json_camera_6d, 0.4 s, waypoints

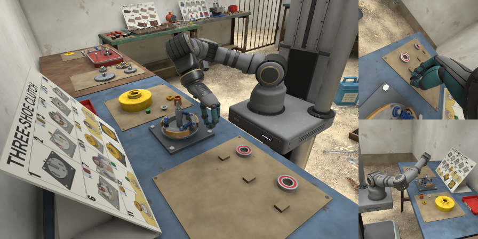R 83 9 582, 8 84 53, 53 42 -74, 7, tips 12 29 105, 20 48 106, 6 48 105. Base. Camera 405, -8 -84 -54
{"arm": {"position": [0.083, 0.009, 0.582], "rotation": [0.843, -0.340, 0.417, 0.532, 0.416, -0.737], "gripper": 0.007, "thumb": [0.012, 0.029, 0.105], "index": [0.020, 0.048, 0.106], "middle": [0.006, 0.048, 0.105]}, "base": [0.000, 0.000, 0.000]}

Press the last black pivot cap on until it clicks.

{"arm": {"position": [0.038, -0.012, 0.625], "rotation": [0.722, -0.420, 0.550, 0.687, 0.342, -0.641], "gripper": 0.000, "thumb": [0.013, 0.040, 0.101], "index": [0.019, 0.041, 0.104], "middle": [0.005, 0.043, 0.103]}, "base": [0.000, 0.000, 0.000]}
